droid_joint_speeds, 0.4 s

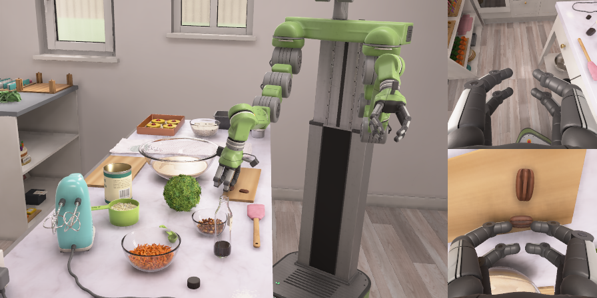R joints -17 61 -6 49 122 128 131, 681 -69 923, 6 -20 -98, 95 30 0, 25, tips 19 -22 131, 18 20 131, -18 11 128, -18 -11 128. L joints 26 -25 83 96 126 140 -144, 474 386 1155, 64 30 -71, 43 -90 0, 31, tips 18 24 147, 18 -23 147, -18 -24 147, -18 23 147. Torso joints 702. Base. Camera 1854 785 1519, -77 -56 -30, -60 80 3

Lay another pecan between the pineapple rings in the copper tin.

[0.01, -0.04, 0.21, 0.13, -0.35, 0.49, -0.43, 0.92, 0.000, 0.000, 0.000, 0.000, -0.002, -0.004, 0.000, 0.000, 0.000, 0.000, 0.000, 0.000, 0.00, -0.01, 0.00, 0.01, 0.00, 0.00, 0.00, 0.76, 0.000, 0.000, 0.000, 0.000, 0.000, 0.000, 0.000, 0.000, 0.000, 0.000, 0.000, 0.000, 0.000, 0.000, 0.000, 0.000]
